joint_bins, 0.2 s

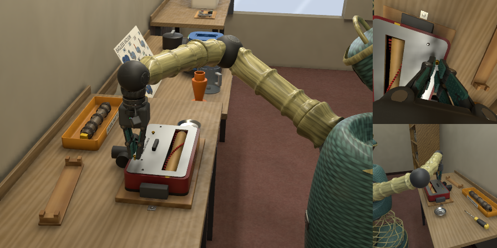R joints 117 39 81 103 113 94 -26, 698 -105 72, 0 1 -100, 100 -2 0, 10. Torso joints 403. Camera 432 1051 744, 9 -89 -44, -99 -11 2

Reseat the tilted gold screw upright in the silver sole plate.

130 132 129 130 130 130 127 20 128
